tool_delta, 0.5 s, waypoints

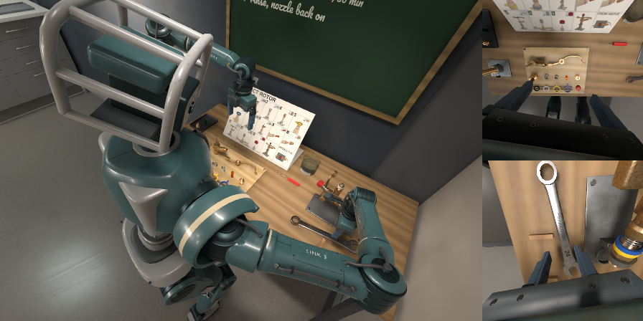R 410 770 385, 0 100 0, 45 0 89, 45. L 33 548 734, -1 100 0, 65 0 -76, 110. Base. Camera 850, 5 73 68, 100 -7 0

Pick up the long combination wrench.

R499504570500500499500 L500500500 B500500500
